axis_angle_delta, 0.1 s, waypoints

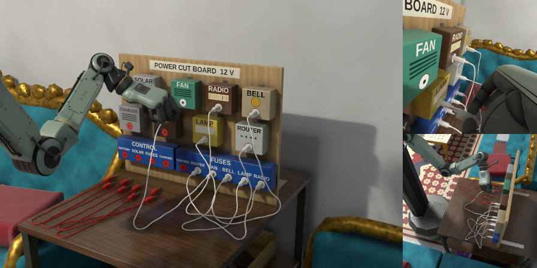R 710 -99 263, 40 -18 -90, -1 -98 19, 0, tips 23 44 128, 24 69 131, 8 54 76, -14 52 67. Base. Camera -471 -949 694, 81 50 -31, 52 -85 -1

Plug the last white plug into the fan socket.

position: 0.1 -0.2 4.4; rotation: -0.73 -0.07 -0.68 3.0; thumb: 0.3 2.0 -1.1; index: 0.4 -1.9 -1.3; middle: 0.0 -0.2 0.1; ring: 0.0 -0.1 0.1
base: 0.0 0.0 0.0
